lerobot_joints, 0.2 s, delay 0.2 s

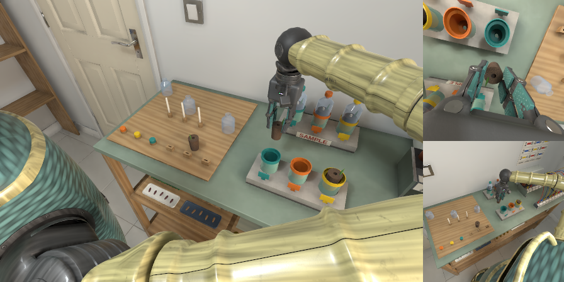R joints 127 52 59 112 109 81 49, 675 -254 156, 1 0 -100, -6 100 0, 34. Torso joints 561. Camera 120 -429 627, 56 45 -70, 59 -81 -5
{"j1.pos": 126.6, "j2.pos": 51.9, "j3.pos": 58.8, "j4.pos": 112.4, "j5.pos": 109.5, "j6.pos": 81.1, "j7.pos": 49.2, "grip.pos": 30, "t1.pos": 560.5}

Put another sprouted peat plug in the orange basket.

{"j1.pos": 131.5, "j2.pos": 58.1, "j3.pos": 55.8, "j4.pos": 115.4, "j5.pos": 109.3, "j6.pos": 83.6, "j7.pos": 63.5, "grip.pos": 28, "t1.pos": 560.5}
